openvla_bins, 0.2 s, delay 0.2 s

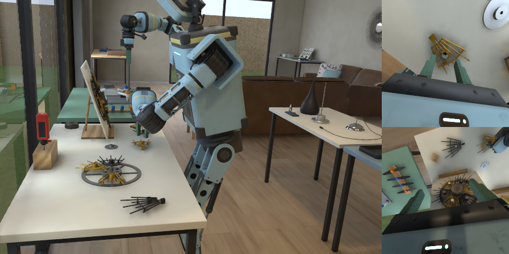R -345 -368 1978, -5 96 26, 21 27 -94, 110. L -244 38 1804, -5 96 27, -78 -21 59, 45. Base. Camera 598, 5 -96 -27

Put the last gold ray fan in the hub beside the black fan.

128 128 128 128 128 128 255 127 139 130 129 128 129 105 128 128 128
